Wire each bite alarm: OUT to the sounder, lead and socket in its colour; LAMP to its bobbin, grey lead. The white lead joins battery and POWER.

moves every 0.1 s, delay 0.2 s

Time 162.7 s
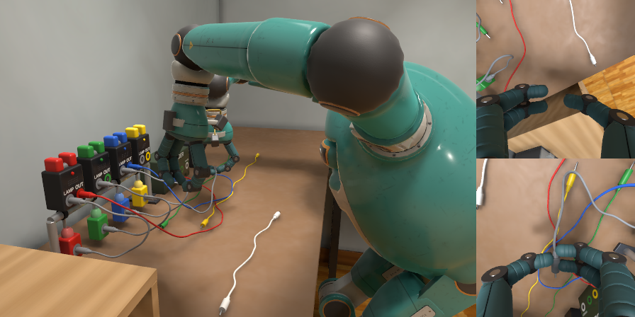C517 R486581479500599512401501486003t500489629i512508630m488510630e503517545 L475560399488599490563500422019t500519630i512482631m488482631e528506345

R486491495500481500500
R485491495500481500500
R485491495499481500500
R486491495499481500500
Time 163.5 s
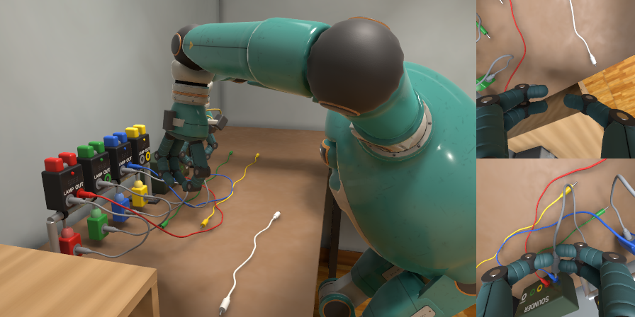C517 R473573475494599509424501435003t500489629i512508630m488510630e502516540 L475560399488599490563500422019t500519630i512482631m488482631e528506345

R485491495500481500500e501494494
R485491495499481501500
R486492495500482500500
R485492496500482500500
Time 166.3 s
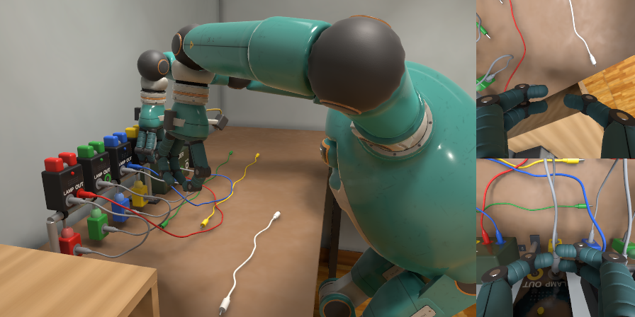C517 R448571473494600502477500403003t500489629i512508630m488510631e501519528 L475560399488599490563500422019t500519630i512482631m488482631e529506345

R491499503
R490499503
R490499504
hold
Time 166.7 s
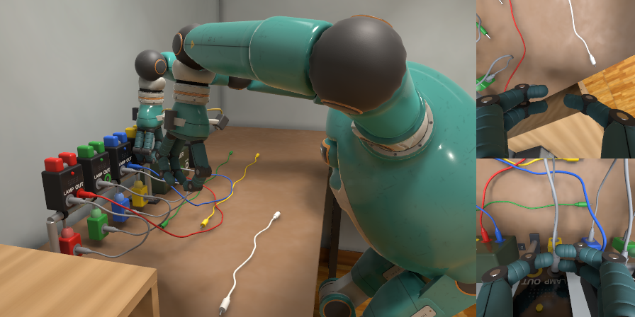C517 R447571473495600502478500403002t500489629i512507630m488510631e501520526 L476560399488599490563500422019t500519630i512482631m488482631e529506345

hold
hold
R496499502i500484490 L500502507500499500500
R499499500500500500500t500514490i500490494m500488492 L502504513500497500500
R500499500t500502497i500502499m500500497 L503505520500496499500
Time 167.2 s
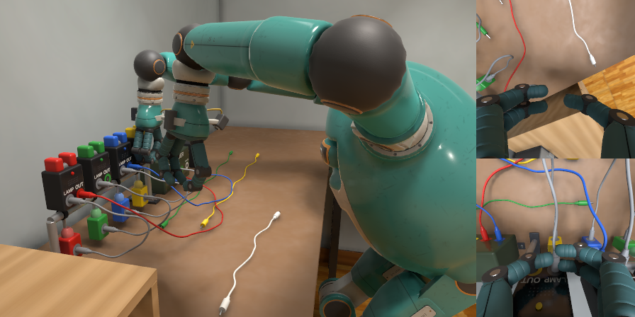C517 R446572473494600502478501403002t500489629i512507630m488509631e501520526 L476560399488599490563501423019t500519630i512482631m488482631e529506345

Rt500493501i500509501m500507500 L504505523500495499500
Rt500492501i500510501m500508500 L506505528500494500500
R500498500t500492501i500510501m500508500 L506506531500493500500
R506488500t500496500i500504500m500504500 L506507532500493500500
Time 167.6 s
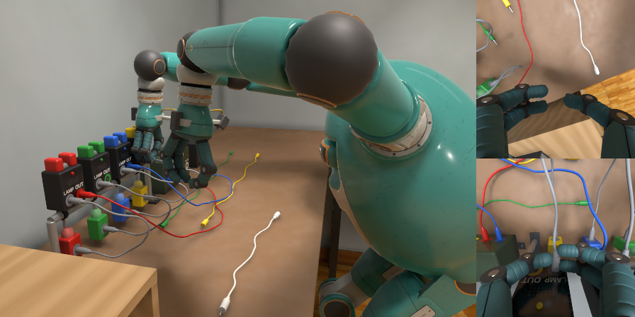C517 R446571473495600502478501403009t500486629i512512630m488513630e501520526 L477562408489599489568500427019t500519630i512482631m488482631e523505348

R513479503500502500500t500499500i500501500m500501500 L507507532501493500500
R522480517500508500500e504484531 L507506532501493500500e480493523
R528488534500514501500t500501500e507487550 L507506532500493499500e479492527
R530496545500517501500e510494558 L506506533500493499500
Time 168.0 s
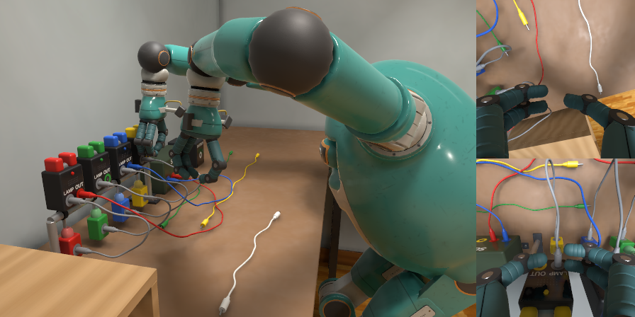C517 R450566474494600502475501403020t500481630i512518631m488518631e501517528 L480565421489599488576501434019t500519630i512482631m488482631e514503357

R531502548500518500500e514498558 L506507533500493500500
R531504548500518500500e517499554 L506507532500493500500
R530503548500518500500e520499550 L506506531500492500500
R530504548501518500500e523500547 L507507532501492499500
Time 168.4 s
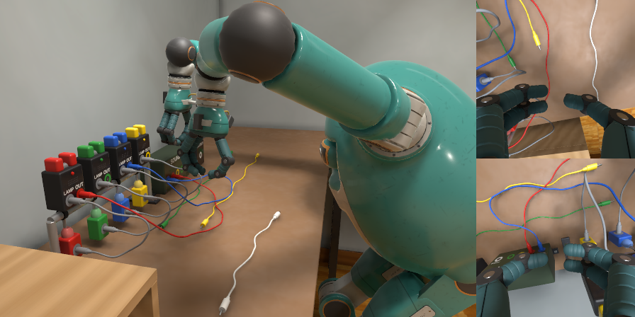C517 R463564493493600504452500412019t500481630i512518631m488518631e505514551 L483567435491599487582500443019t500519630i512482631m488482631e505500368

R529502548501518500500e526498544 L506506532501493500500
R530504548501518500500e530497543 L506506532500493500500
R530504547501518500500 L506506532500493500500
R530504547501518500500 L507507532500493500500
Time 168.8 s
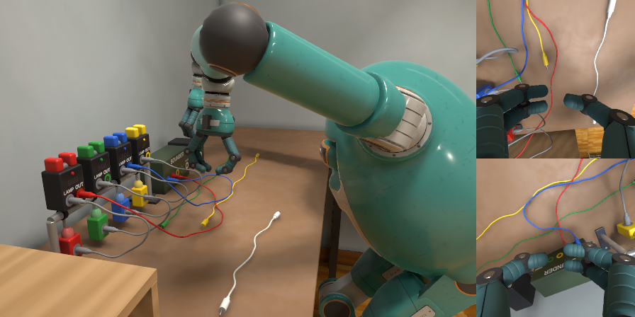C517 R476565513493600507431500428019t500481630i512518631m488518631e516513572 L486570449492599486588500452019t500519630i512482631m488482631e498499381

R529503547501518500500 L507507532500493500500
R529503548501518500500 L506506532500493499500
R529503548501518500500 L506506532501493499500
R529503547501518500500 L506507532501493500500
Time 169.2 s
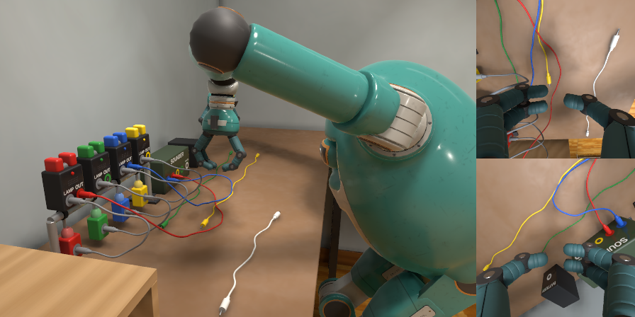C517 R489567534494599510414500449019t500481630i512518631m488518631e531512589 L489573463494599485592500462019t500519630i512482631m488482631e493499396

R530503547501518500500 L507507532500493500500e497501533
R530503547501518500500 L507506532500493500500e499500534
R529503548501518500500 L506506532500493500500e500502533
R529503548501518499500 L506506532500493500500
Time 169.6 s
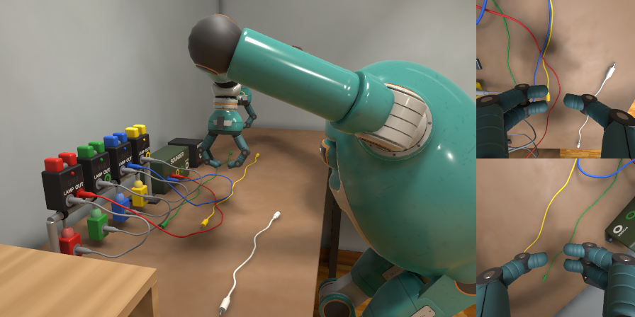C517 R502568554496599512404499474019t500481630i512518631m488518631e552512601 L492576476496599484596499472019t500519630i512482631m488482631e491500410

R529504547501518499500 L506507531500493500500
R529503547502517500500 L506506531501493500500
R527503543502516500500 L506506529501494500500
R516502527501510500500 L503504518500496500500
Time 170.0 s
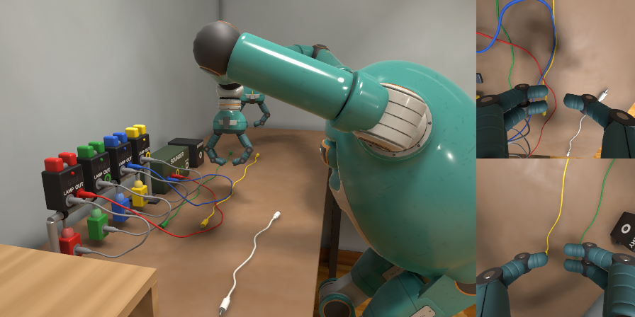C517 R515569574500599514400500500019t500481630i512518631m488518631e576511605 L494579490497599484598500482019t500519630i512482631m488482631e492502425

R505500509 L501501506
R500500500 L499500500
hold
R500500500
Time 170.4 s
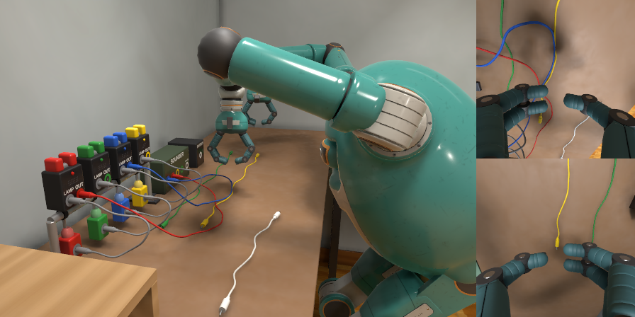C517 R521570584502599515401500512019t500481630i512518631m488518631e589509605 L496580496498599484599500487019t500519630i512482631m488482631e493504433

B500496496
B499489491
B498480484
B497474479
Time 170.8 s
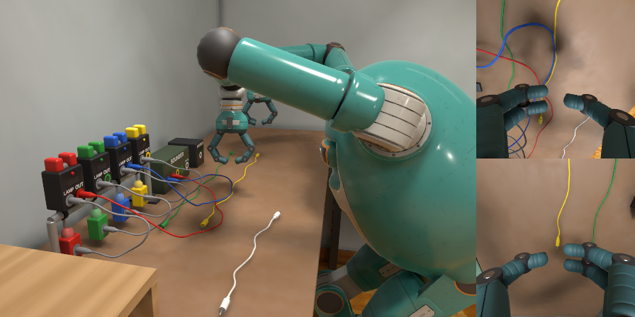C517 R522569585502599516401500513019t500481630i512518631m488518631e589509605 L496580497498599484599500486019t500519630i512482631m488482631e493504434

B496470475
B495468474
B496469475
B497472478
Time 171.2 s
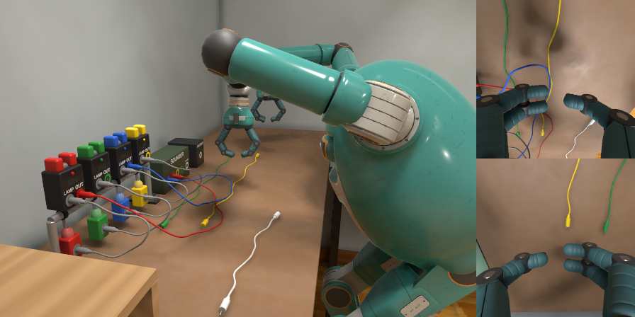C517 R533570601503599516402500519019t500481630i512518631m488518631e600509615 L501580515497599484598500480019t500519630i512482631m488482631e493504449

B497478481
B498485487
B499492493
hold
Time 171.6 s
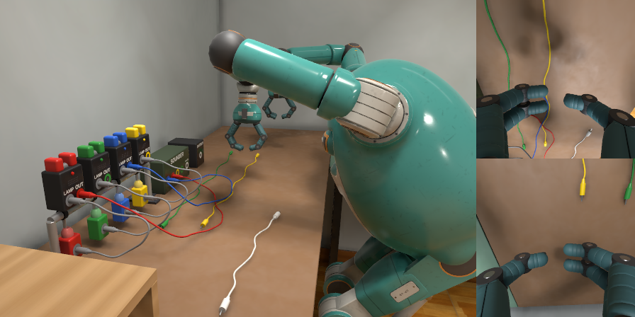C517 R544570616504599515403500525019t500481630i512518631m488518631e613509626 L507580533496599484596500474019t500519630i512482631m488482631e496504468

hold
hold
hold
hold
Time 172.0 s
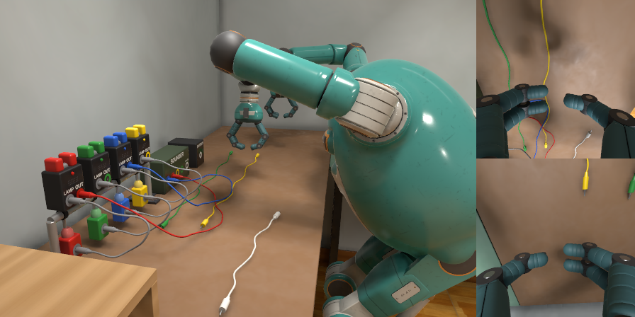C517 R546570617504599515403500526019t500481630i512518631m488518631e616509628 L508580534496599484596500473019t500519630i512482631m488482631e496504472

R489510493 L498506501
R477521486 L495511502
R470527481 L493515503
R469528481 L494515503
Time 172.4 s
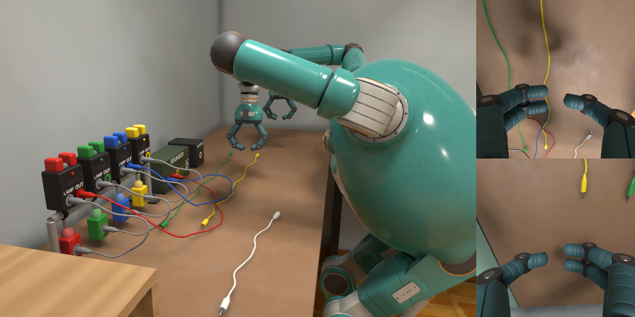C517 R543572615504599515403500526019t500481630i512518631m488518631e613510629 L508582534496599484596500473019t500519630i512482631m488482631e496505472

R469528481 L495514502
R471527481500501500500 L495512502
R475523483 L495511502
R480519487 L496510502
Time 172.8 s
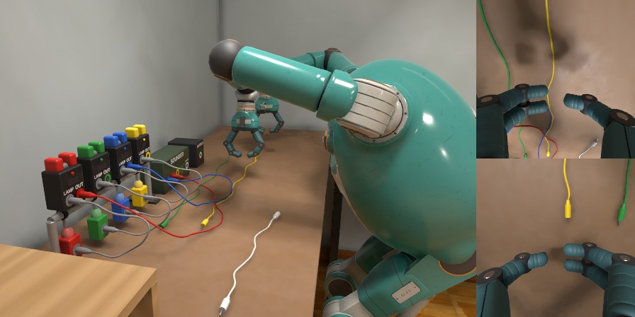C517 R530584607504599515403500526019t500482630i512518631m488518631e595514632 L505588535496599484596500473019t500519630i512482631m488482631e495509473

R488510493 L498506501
R496503497
hold
hold
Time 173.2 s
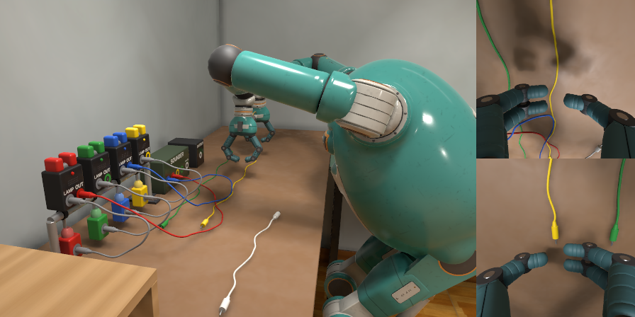C517 R523591602505599515404500527019t500482630i512518631m488518631e583519632 L504591536496599484596500473019t500519630i512482631m488482631e495511474

R499511496500499500500
R498522492
R498526491500498500500
R498524492
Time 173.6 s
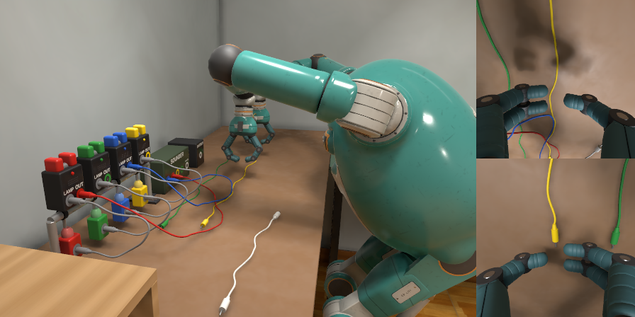C517 R522594601504599515403500526019t500482630i512518631m488518631e582520632 L504591536496599484596500473019t500519630i512482631m488482631e495511474

R499520495e494505500
R499515498e495501499
R499510500e498501500
R500508500 L500500500
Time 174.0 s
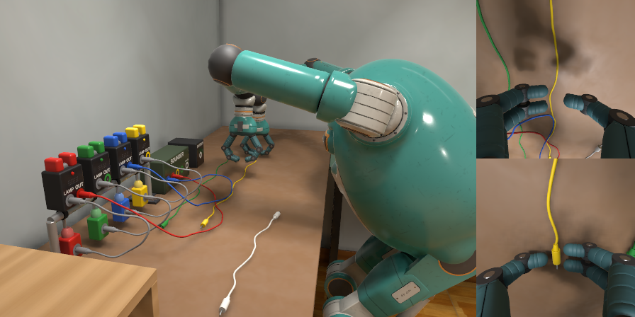C517 R522604598504599516403500524019t500482630i512518631m488518631e578524631 L504591536496599484596500473019t500519630i512482631m488482631e495511474

hold
hold
hold
Rt500504500i500496501m500495500
R501503500
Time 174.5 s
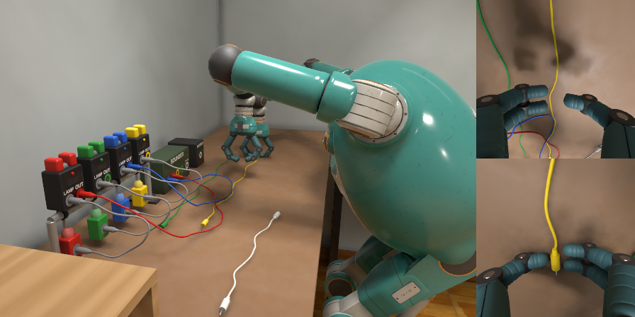C517 R521606598503599516403499524018t500482629i512517629m488518631e577524631 L504591536496599484596500473019t500519630i512482631m488482631e495512474

Rt500504500m500495500
Rt500503501i500497502m500495500
Rt500503501i500497502m500495500
Ri500497502m500495500
